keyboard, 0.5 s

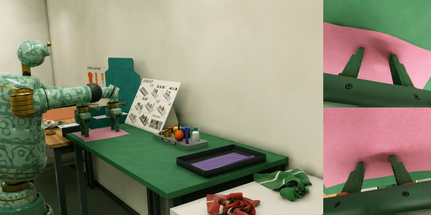R -444 473 1981, 0 100 0, 53 0 -85, 49. L -290 473 2067, 0 100 0, 53 0 -85, 48. Base. Camera 1336, -1 17 98, 100 5 0

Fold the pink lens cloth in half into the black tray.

R> f2 x6 L> f1 x5
